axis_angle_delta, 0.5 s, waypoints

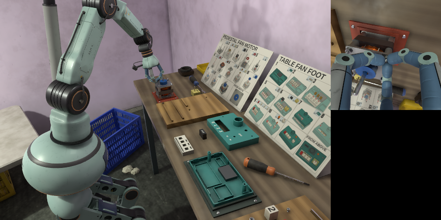R 377 313 82, 15 -16 -97, 39 92 -9, 5, tips 0 -11 134, 12 4 133, -5 6 133. Base. Camera 107 -934 633, 20 84 -50, 95 -29 -9

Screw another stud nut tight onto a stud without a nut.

position: 0.0 0.1 0.0; rotation: -0.19 0.20 0.96 7.1; gripper: 0.0; thumb: 0.0 0.1 -0.1; index: -0.3 0.0 -0.1; middle: 0.0 -0.2 -0.1
base: 0.0 0.0 0.0
